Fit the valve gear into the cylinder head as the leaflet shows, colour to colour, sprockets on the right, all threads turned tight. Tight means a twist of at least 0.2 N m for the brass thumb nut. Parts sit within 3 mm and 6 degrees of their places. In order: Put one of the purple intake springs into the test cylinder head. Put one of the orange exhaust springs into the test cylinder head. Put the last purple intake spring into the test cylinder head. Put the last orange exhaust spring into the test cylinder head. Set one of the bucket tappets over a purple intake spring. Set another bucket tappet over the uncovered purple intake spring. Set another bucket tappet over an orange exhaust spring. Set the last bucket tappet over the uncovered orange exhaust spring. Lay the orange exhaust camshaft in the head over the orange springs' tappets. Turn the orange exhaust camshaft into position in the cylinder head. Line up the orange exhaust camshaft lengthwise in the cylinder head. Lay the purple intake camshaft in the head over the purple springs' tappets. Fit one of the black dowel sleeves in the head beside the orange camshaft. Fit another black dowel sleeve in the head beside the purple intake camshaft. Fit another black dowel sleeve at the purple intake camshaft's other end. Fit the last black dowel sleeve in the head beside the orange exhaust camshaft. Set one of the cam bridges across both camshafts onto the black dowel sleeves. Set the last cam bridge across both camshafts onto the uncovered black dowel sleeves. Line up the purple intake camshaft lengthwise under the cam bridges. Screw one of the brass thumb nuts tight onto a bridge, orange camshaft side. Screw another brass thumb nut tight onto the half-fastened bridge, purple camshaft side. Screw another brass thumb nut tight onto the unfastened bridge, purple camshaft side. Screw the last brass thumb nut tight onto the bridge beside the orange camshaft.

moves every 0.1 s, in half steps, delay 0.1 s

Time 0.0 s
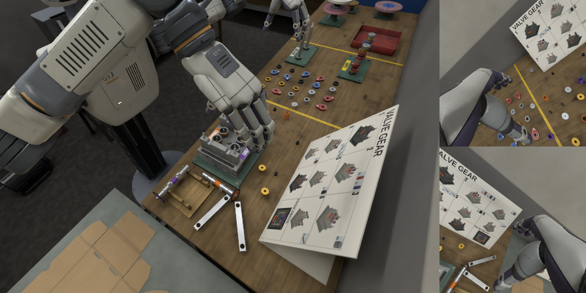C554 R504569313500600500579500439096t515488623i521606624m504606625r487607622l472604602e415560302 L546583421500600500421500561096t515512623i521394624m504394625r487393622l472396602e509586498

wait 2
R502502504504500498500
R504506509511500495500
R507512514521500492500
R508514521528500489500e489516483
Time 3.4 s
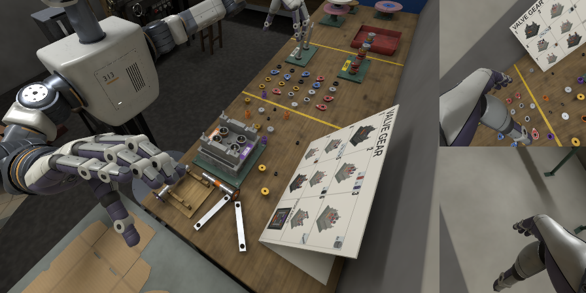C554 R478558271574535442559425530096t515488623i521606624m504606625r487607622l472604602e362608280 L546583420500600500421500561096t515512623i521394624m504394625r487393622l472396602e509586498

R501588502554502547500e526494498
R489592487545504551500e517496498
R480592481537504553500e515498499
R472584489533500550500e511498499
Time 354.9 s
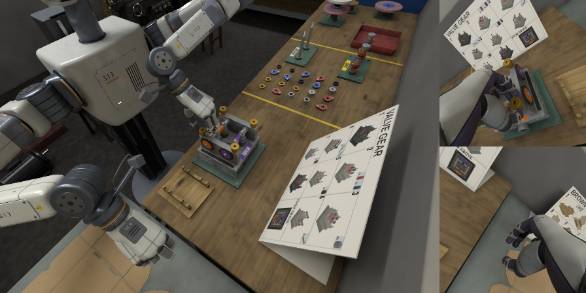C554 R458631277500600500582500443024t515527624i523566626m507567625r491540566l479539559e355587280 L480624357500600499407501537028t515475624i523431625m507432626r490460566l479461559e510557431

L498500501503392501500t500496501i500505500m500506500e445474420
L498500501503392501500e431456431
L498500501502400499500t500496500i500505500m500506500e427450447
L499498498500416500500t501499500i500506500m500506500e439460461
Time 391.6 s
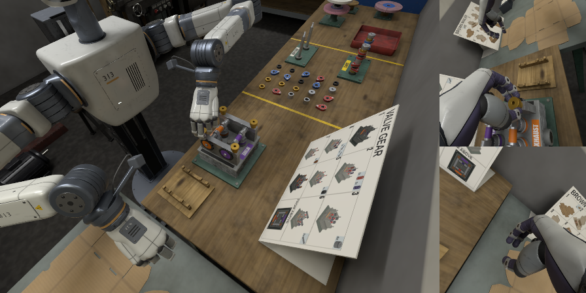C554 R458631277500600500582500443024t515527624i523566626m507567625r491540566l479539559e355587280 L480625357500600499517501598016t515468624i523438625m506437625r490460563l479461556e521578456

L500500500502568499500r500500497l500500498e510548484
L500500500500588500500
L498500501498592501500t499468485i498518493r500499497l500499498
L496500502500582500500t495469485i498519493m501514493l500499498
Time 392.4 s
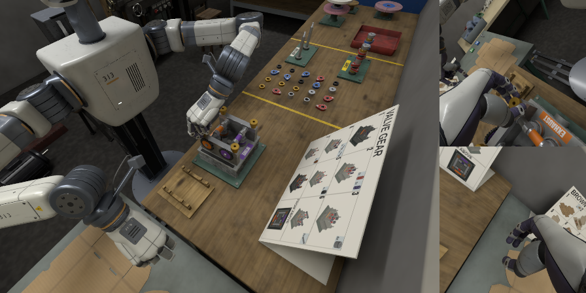C554 R458631277500600500582500443024t515527624i523566626m507567625r491540566l479539559e355587280 L480625357500600499584501553011t526466623i523438625m505440624r490459557l478459552e522591445

hold
Lt491477490i498513495m500510495r500499500
Lt495492498i500504499m500503499
Lt500501500i500499500m500499500r499500500l500500501
Lt500503500i500497500m501497500
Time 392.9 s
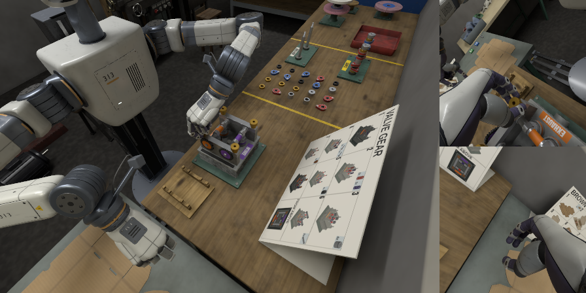C554 R458631277500600500582500443024t515527624i523566626m507567625r491540566l479539559e355587280 L480625357499600499585501553013t526466623i523437625m504440625r490458556l478458551e522591445

L497500504t500505500i500495500m500495500r500501500
Lt494509501i500493500m501493500r501502503l500500501
Lt492507501i500496500m501492500r500502507l501503503
Lt492505501m502496501r500501506l501501503
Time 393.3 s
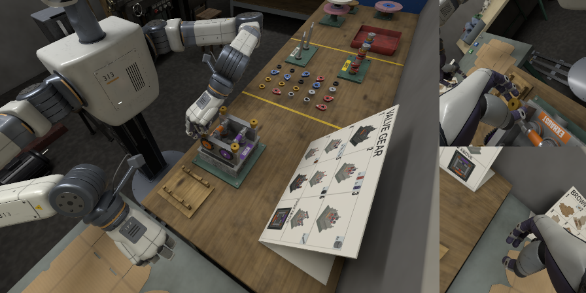C554 R458631277500600500582500443024t515527624i523566626m507567625r491540566l479539559e355587280 L479625357500600499585501553023t525472624i523432625m505434625r490459557l478458552e522591445

L502496499t494501500l501502505
L501476502500498500500r500500502
L502456508500492500500t498506500i500494500m500495500r500500502l500501504
L505448520500480500500t499515500i500485500m500486499r500500502l500500502
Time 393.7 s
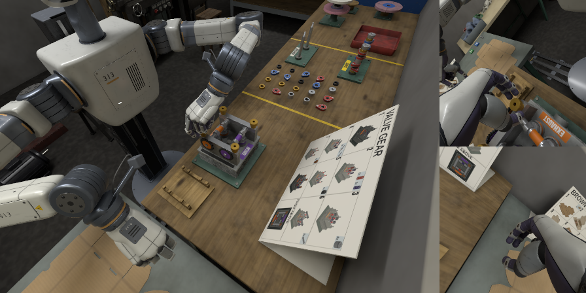C554 R458631277500600500582500443024t515527624i523566626m507567625r491540566l479539559e355587280 L480622358500600500584501554031t516476624i523430625m506430626r490460564l479461557e522590445

L506452530500470500500r500500502
L507454537500464500500m500491500
L509454538500462500500e494464561
L509454538500462500500
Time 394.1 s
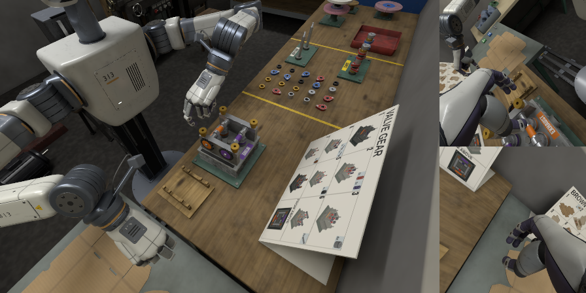C554 R458631277500600500582500443024t515527624i523566626m507567625r491540566l479539559e355587280 L481612364500600499571501571059t515490624i523416625m506416625r490460566l478461559e522585453

L509456536500462500500
L509458538500462500500
L510462539500462500500
L510470544500462500500
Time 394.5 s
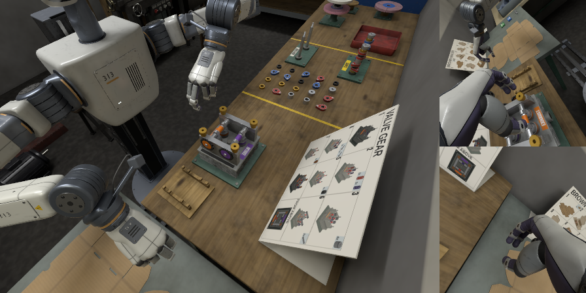C554 R458631277500600500582500443024t515527624i523566626m507567625r491540566l479539559e355587280 L483603372500600499549501587060t515491624i523415625m506415625r490460566l478461559e520578465

L512478548501462502500
L512486552501462502500
L514494556502462499500
L515498557502462499500e475500568
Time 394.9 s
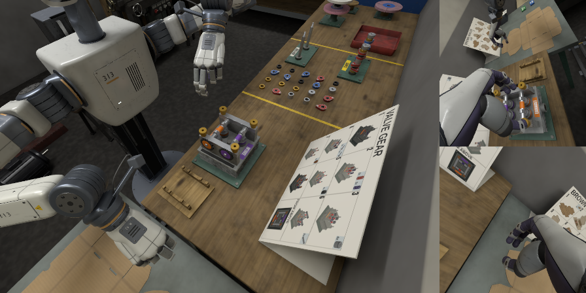C554 R458631277500600500582500443024t515527624i523566626m507567625r491540566l479539559e355587280 L485599382499600499523501597060t515491624i523415625m506415625r490460566l478461559e517576478

L515500557500462500500e472502565
L515500557500462500500
L513500558500462500500
L514500556500462500500
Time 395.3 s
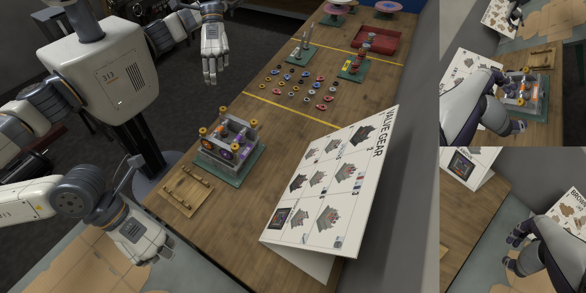C554 R458631277500600500582500443024t515527624i523566626m507567625r491540566l479539559e355587280 L489599394500600499496501600060t515491624i523415625m506415625r490460566l478461559e511577492

L514500556502464499500
L512500548502468499500
L509500536502476499500
L504500518
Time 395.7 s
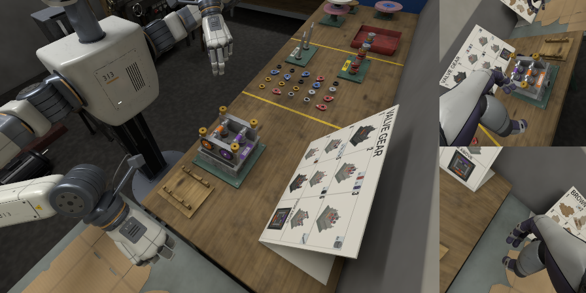C554 R458631277500600500582500443024t515527624i523566626m507567625r491540566l479539559e355587280 L491599404500600499472501596060t515491624i523415625m506415625r490460566l478461559e506581502

L501500506501496502500
hold
L502500499500500500500
hold
